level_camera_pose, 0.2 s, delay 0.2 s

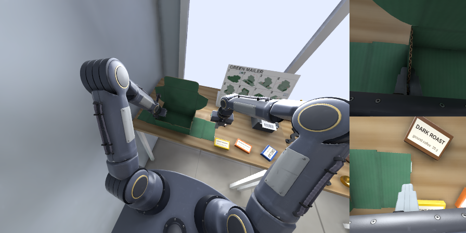R 260 608 398, 1 100 5, 98 0 -22, 0. L -94 648 529, 15 88 45, 95 0 -32, 3. Base. Camera 1446, 0 79 62, 100 0 0
R565652350501600505598500478000 L477662382515588545595500468003 B500500500

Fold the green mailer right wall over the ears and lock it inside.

R570663347500600500598500481000 L476666382516588545595500468000
